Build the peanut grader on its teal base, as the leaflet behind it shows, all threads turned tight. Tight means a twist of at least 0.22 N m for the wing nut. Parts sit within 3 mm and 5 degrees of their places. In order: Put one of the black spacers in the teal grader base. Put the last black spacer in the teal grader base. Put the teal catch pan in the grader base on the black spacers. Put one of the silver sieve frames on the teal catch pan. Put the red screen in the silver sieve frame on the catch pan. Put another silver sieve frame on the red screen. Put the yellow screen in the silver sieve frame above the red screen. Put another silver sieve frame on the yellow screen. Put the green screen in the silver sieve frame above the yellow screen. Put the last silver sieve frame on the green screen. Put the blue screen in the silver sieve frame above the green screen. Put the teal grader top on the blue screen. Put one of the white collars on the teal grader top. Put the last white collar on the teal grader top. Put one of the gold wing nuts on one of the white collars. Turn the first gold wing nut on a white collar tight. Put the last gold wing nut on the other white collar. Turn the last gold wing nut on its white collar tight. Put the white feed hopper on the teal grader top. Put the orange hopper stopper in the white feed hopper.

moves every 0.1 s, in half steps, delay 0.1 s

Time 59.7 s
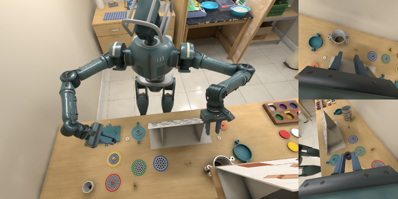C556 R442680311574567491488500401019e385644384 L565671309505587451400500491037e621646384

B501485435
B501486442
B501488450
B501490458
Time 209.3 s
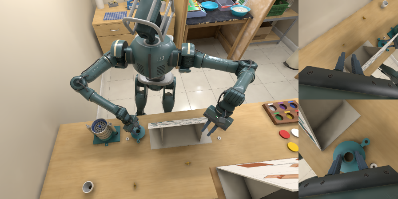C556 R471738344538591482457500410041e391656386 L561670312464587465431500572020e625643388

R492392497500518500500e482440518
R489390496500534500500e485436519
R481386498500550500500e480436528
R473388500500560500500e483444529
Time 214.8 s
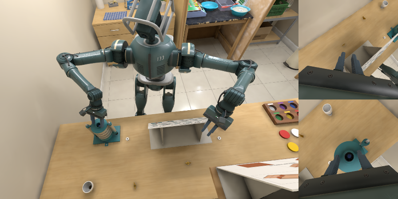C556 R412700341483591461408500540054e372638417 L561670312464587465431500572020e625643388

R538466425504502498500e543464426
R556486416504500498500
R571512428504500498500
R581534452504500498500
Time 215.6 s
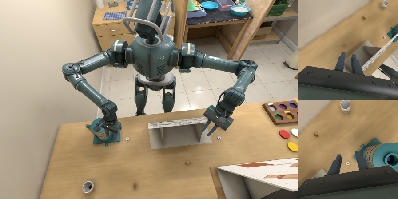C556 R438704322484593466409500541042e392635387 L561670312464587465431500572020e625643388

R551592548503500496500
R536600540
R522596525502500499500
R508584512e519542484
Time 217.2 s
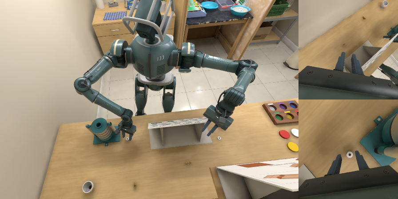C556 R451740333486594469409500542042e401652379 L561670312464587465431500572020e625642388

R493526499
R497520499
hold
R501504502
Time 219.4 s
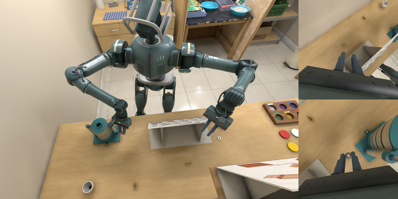C556 R447712334487594468407501538019e393636386 L561670312464587465431500572020e625642388

R451398514500490500500
R434410520500488500500
R419424526501488502500
R405448530501490502500
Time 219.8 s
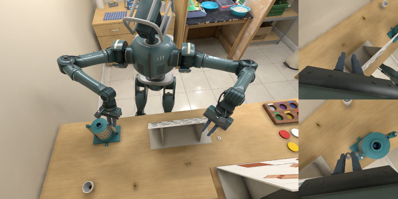C556 R436690337490594467404500529019e383628400 L561670312464587465431500572020e625642388

R396472533501490502500
R392498535502490499500
R396516533502490499500e463538591
R410526530501492502500
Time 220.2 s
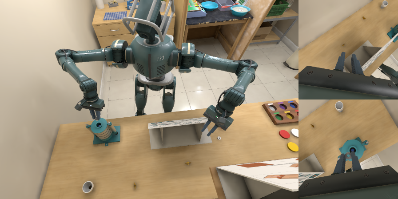C556 R414682344493594466402501521019e371634421 L561670312464587465431500572020e625642388

R429528523
R454524515501498502500
R471516510
R487508505500498500500
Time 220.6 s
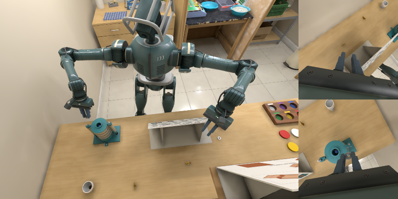C556 R399688350494594466401500517019e367640434 L561670312464587465431500572020e625642388

hold
hold
hold
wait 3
R499506480
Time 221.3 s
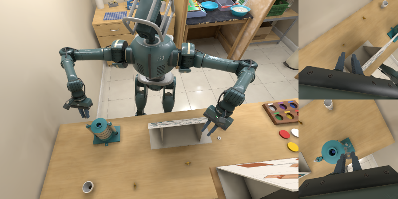C556 R397689350495594466401500516019e367641435 L561670312464587465431500572020e625642388

R495512460
R495518455
R495520464
R496516479
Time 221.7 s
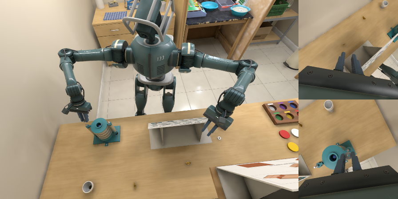C556 R396691343495594467401500516019e368640429 L561670312464587465431500572020e625642388

R499514494
R500514500
R500514500
R500508500
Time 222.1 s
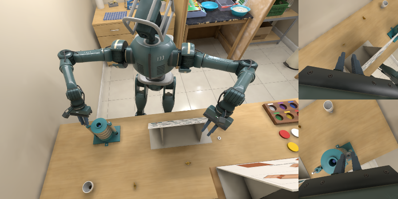C556 R396695341495594466401500516019e368640427 L561670312464587465431500572020e625642388

hold
hold
hold
R500516500
R500532500
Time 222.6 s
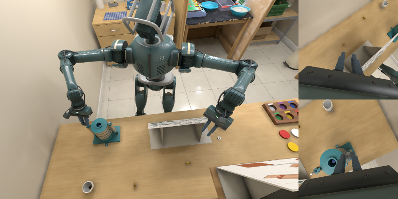C556 R396696341495594466401500516019e368640427 L561670312464587465431500572020e625642388

R500524500
R500508500
hold
hold
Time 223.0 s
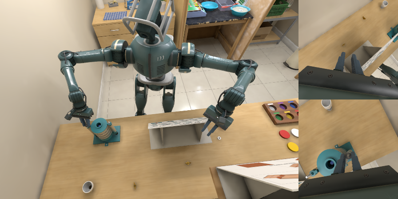C556 R396700341495594466401500516019e368642427 L561670312464587465431500572020e625642388

R500502500500500500515
hold
hold
hold
hold
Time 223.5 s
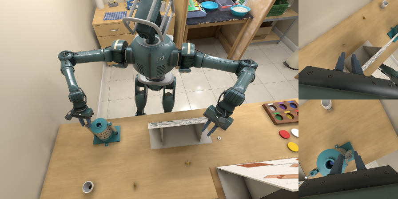C556 R396700341495594466401500516034e368642427 L561670312464587465431500572020e625642388

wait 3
R499492503 L504494494500500500522
R497480508498502501500 L508482485500502500500
R488462515496510502500e497490521 L526480471499506503500
R467444523494522501500 L551490454497512504500
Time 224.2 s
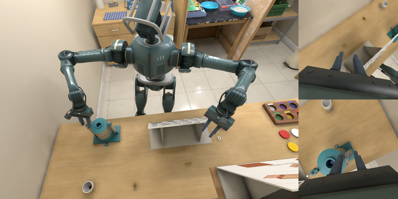C556 R395698342494594466401500517034e368642428 L562668310464587466431500573035e624642387

R448434531490532503500 L574512456496516504500
R433430536488542504500 L588538478495520507500
R425430538489546505500 L590558506494524510500
R427434537490544507500 L584570529494528510500
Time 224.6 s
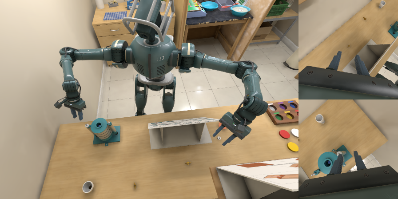C556 R385685348484591462408500540034e367642438 L577670302457584468440500580042e625644388

R433444532490536507500 L575580542494528510500
R444456526494526505500 L564584551494530510500
R458470519497518504500 L555588555495530512500
R472480512497510504500 L549596556496530511500
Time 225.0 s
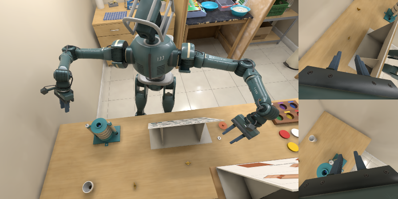C556 R370672355470587462422500563034e366644444 L594687311444579475459500591042e630650399

R485490505499504503500 L541600553496528511500
R494496501500502500500 L534602550496526511500
L530606545497524508500
L522610538497522508500
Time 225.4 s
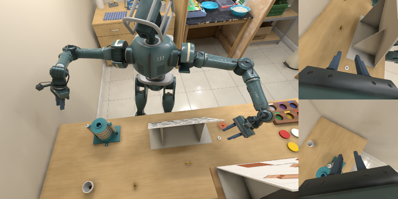C556 R366669357467587463426500567034e366645446 L604710322434573486479500598042e631652403

L514600527498516505500
L510584515e487518462
L506568508500502500500
L501548502
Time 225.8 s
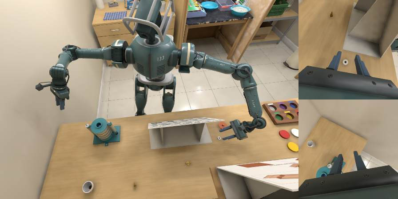C556 R366669357467587463426500567034e366645446 L608732329430571493490500600042e629657396

L499532503
L500514500
hold
hold
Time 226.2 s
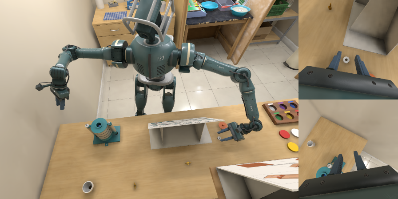C556 R366669357467587463426500567034e366644446 L608739329429571493490500600042e627660392

hold
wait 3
L504510500
L509520500
L507524501
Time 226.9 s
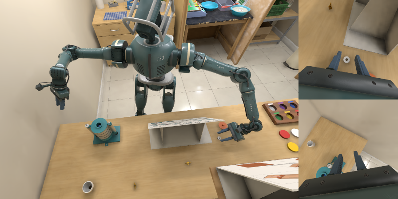C556 R366669357467587463426500567034e366644446 L608740329430571493490500600042e627660392

L503520501
L500512500
hold
hold
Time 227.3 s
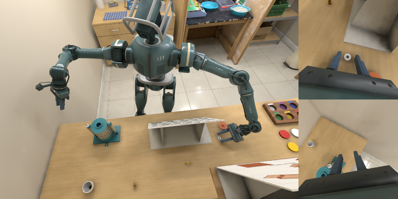C556 R366669357467587463426500567034e366644446 L609744329430571493490500600042e625662390

L500500500500500500460
L500500500500500500460
L500500500500500500462
hold
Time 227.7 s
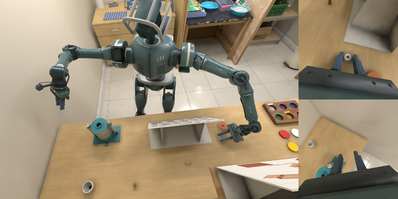C556 R366669357467587463426500567034e366644446 L609744329430571493490500600025e625662390

hold
hold
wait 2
L496484497
L487466491
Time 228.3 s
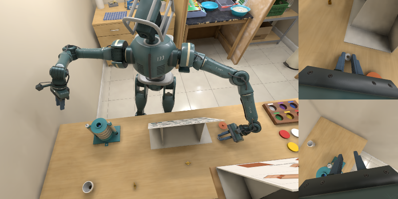C556 R366669357467587463426500567034e366644446 L609744329430571493490500600019e625662390

L465450475500502500500
L441440458
L423436449500504500500
L414440450500504500500
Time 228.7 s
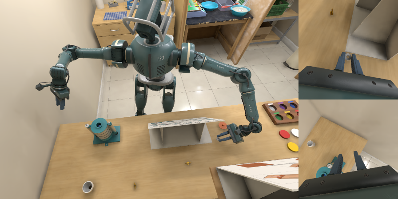C556 R366669357467587463426500567034e366644446 L602734324429571494491500600019e626658391

L408442450500504500500
L407446453500504500500
L404446457500504500500
L402448462500504500500e477482463
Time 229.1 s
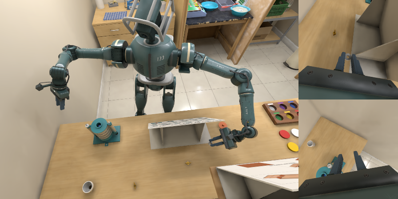C556 R366669357467587463426500567034e366644446 L581721313429571496494500600019e623656385

L400448466500504500500e473480460
L397450469500504500500e468482455
L397450474500504500500e467482456
L394450477498504501500
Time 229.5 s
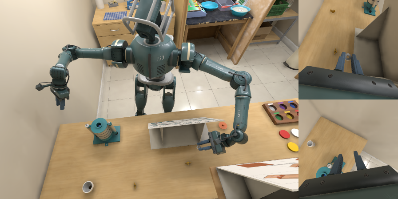C556 R366669357467587463426500567034e366644446 L559710305429571498498500600019e617652376

L394452482498506501500
L390452486500506500500
L391452493500504500500
L392454499500504500500e449472461
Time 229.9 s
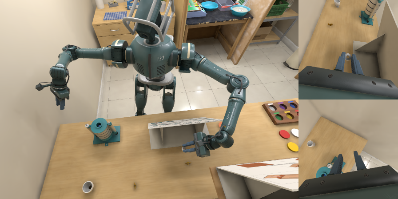C556 R366669357467587463426500567034e366644446 L535699301429571501502500600019e608648366

R501500502 L390456504500504500500
L390458509500504500500
L391460515498506501500
L390460522498506501500
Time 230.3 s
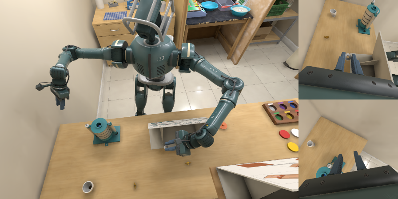C556 R366669357467587463426500567034e366645446 L511689302430571504505500600019e596643358

L391462528500504500500
L392466535500504500500e438470480
L393470541500504500500e436468483
L397474545500504500500e435472486
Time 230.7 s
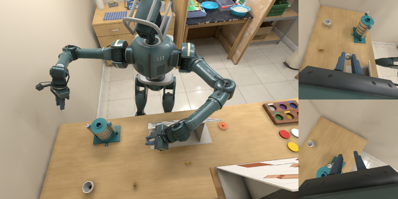C556 R366669357467587463426500567034e366645446 L486680308430571506509500600019e582637352

L398478552500504500500e436478490
L397482559499504503500e433478491
L403492565499504503500
L406500570500504500500
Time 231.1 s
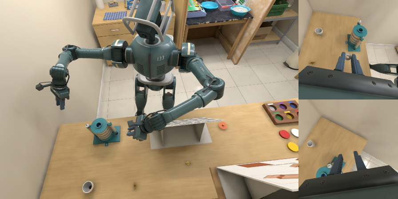C556 R366669357467587463426500567034e366644446 L463675320430571509513500599019e567632350

L414514573500504500500
L423528573
L444542558500502500500
L464550540
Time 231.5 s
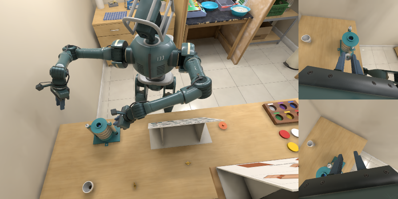C556 R366669357467587463426500567034e366645446 L443678336430571511515500599019e553629350

L482546522
L492534511
L498516501
hold
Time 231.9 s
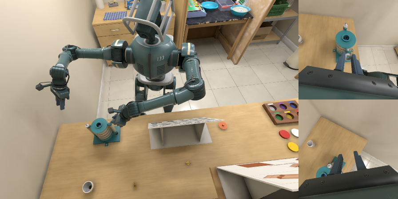C556 R366669357467587463426500567034e366645446 L438688342430571511516500599019e548631350

hold
hold
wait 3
L481506503
L461510506
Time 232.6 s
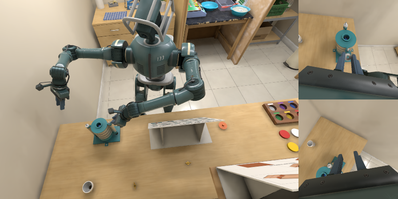C556 R366669357467587463426500567034e366645446 L438688342430571511516500599019e548632349

L455514509e454504507
L462514508
L479514504
L494516501
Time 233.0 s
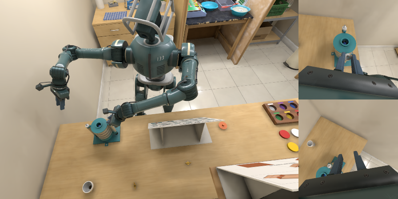C556 R366669357467587463426500567034e366645446 L429691343430571512516500599019e539633351

L500514500
L500514500
hold
hold
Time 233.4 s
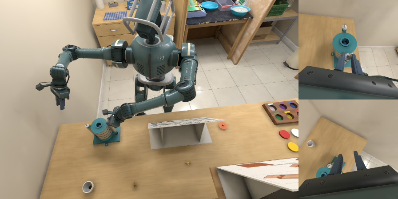C556 R366669357467587463426500567034e366645446 L429694343430571511516500599019e538635351

hold
hold
L500516500
L500532500
L500524500
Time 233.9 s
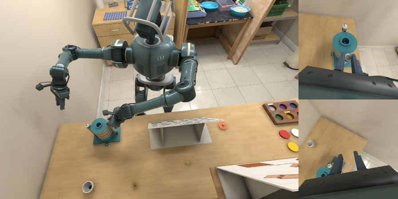C556 R366669357467587463426500567034e366645446 L429696343430571511516500599019e538636350

hold
hold
L500504500500500500515
hold
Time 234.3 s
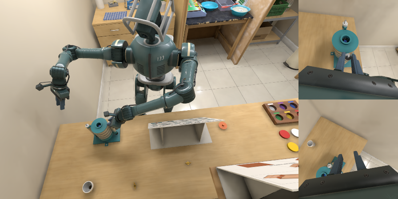C556 R366669357467587463426500567034e366645446 L429698343430570511516500599019e538638350

hold
hold
hold
hold
L506492499
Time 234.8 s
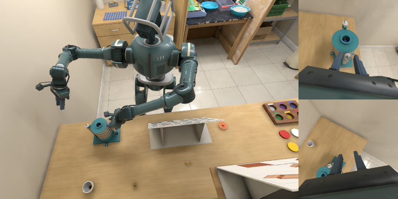C556 R366669357467587463426500567034e366645446 L429699343430570511516500599034e538638350

L521480496499500498500
R500500500 L541462493499498498500
L560446490501496497500
L575434484500492496500
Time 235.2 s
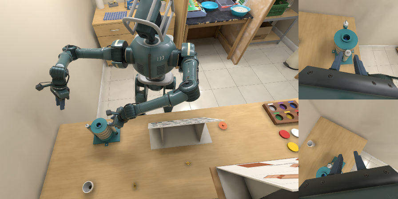C556 R366669357467587463426500567034e366645446 L435693342430571510515500599034e542634350

L588430482500490496500
L596430481499490494500
L597436480501490493500
L599442479501488493500e587458530
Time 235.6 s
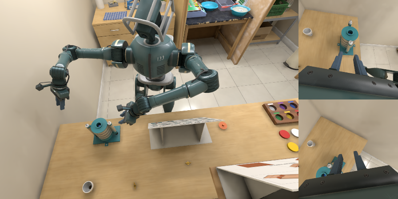C556 R366669357467587463426500567034e366645446 L455677338433574504507501600034e560622352

L605446476501488493500e587464534
L607452477501488493500
L609460476500486491500
L612468473500486491500
